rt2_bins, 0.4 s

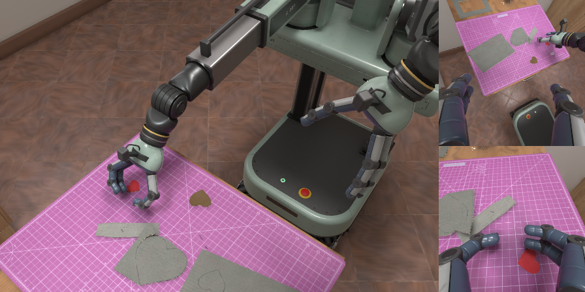R 813 -159 25, 67 -1 -74, -2 -100 0, 36, tips 0 -27 130, 12 26 131, -12 26 131. L 629 195 280, 40 -34 -85, -46 -88 13, 126, tips 0 75 145, 12 -74 147, -12 -74 147. Camera 1068 299 777, -51 -40 -76, -61 79 0

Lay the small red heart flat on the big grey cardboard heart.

0 128 128 122 128 128 128 181 128 128 128 128 128 128 128 128 128 128 128 128 128 128 128 0 128 128 128 128 128 128 128 128 128
